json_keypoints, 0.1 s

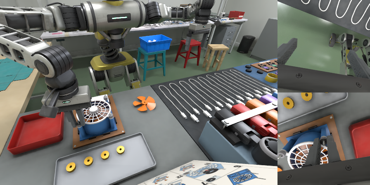R 445 -294 887, -1 0 -100, -23 -97 0, 15. L 266 381 972, 0 0 -100, 0 -100 0, 110. Base. Camera 789 -259 1223, -70 38 -60, 47 88 0
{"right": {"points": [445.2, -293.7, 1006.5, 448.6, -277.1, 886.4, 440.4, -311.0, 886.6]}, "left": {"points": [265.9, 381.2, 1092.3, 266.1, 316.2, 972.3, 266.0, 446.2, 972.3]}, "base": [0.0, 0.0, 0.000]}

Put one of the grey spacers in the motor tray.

{"right": {"points": [445.2, -293.7, 1026.5, 447.0, -284.2, 906.5, 442.1, -303.9, 906.6]}, "left": {"points": [266.1, 380.9, 1092.2, 266.4, 315.9, 972.2, 266.3, 445.9, 972.2]}, "base": [-0.2, 0.0, 0.000]}
